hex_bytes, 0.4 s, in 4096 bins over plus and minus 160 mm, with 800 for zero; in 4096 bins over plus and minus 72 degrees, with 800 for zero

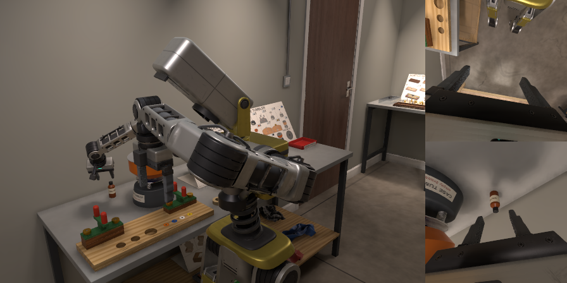R -519 631 1450, -5 82 57, -99 4 -15, 55. L -157 381 787, 0 100 0, 66 0 -75, 110. Base. Camera 773, -1 31 95, 100 3 0

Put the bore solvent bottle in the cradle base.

81C7DD9688017E98657FA800800800800800800000800800800
